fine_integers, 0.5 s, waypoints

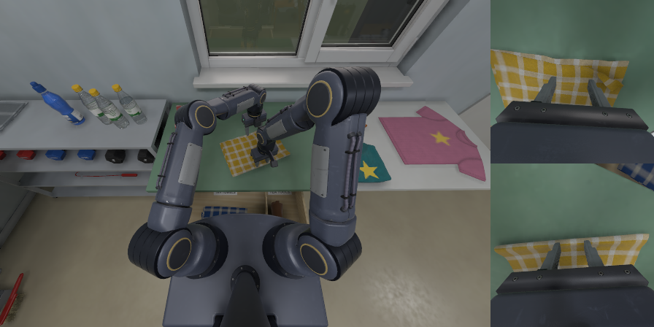R 438 -81 796, 5 2 -100, -40 92 0, 44. L 614 -43 819, 0 0 -100, 40 -91 0, 60. Base. Head 0 60. Camera 40 0 1482, 49 0 -87, 0 -100 0
43776,-8108,79611,-6316,30283,97,4415,61438,-4272,81855,30698,6494,53,5966,0,0,0,3,10504

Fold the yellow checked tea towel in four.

43794,-8063,77348,-6305,30277,89,4415,61443,-4272,81844,30697,6494,49,5966,-20,-3,-1,3,10501
